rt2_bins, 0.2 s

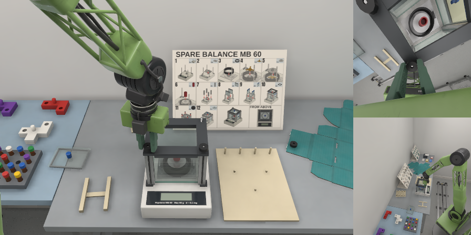R 565 32 203, 0 0 -100, 32 -95 0, 24. Base. Camera 130 -398 814, 61 47 -64, 60 -80 -1

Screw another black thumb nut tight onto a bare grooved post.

0 128 129 128 128 128 157 159 128 128 128
